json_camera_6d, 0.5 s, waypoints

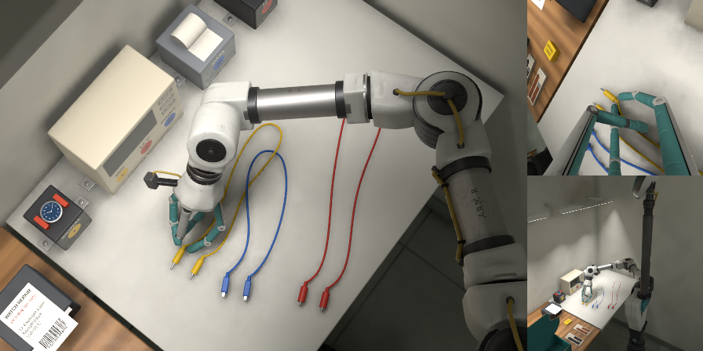R -147 130 1431, -24 66 71, 42 -59 69, 42, tips 0 54 154, 12 7 199, -13 6 199. Base. Camera 2263, 0 -28 -96
{"arm": {"position": [-0.147, 0.130, 1.431], "rotation": [-0.874, -0.466, 0.137, 0.421, -0.586, 0.692], "gripper": 0.042, "thumb": [0.000, 0.054, 0.154], "index": [0.012, 0.007, 0.199], "middle": [-0.013, 0.006, 0.199]}, "base": [0.000, 0.000, 0.000]}

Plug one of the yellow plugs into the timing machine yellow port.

{"arm": {"position": [-0.147, 0.131, 1.433], "rotation": [-0.875, -0.465, 0.138, 0.421, -0.587, 0.692], "gripper": 0.036, "thumb": [0.000, 0.053, 0.155], "index": [-0.010, -0.001, 0.191], "middle": [0.007, -0.002, 0.192]}, "base": [0.000, 0.000, 0.000]}
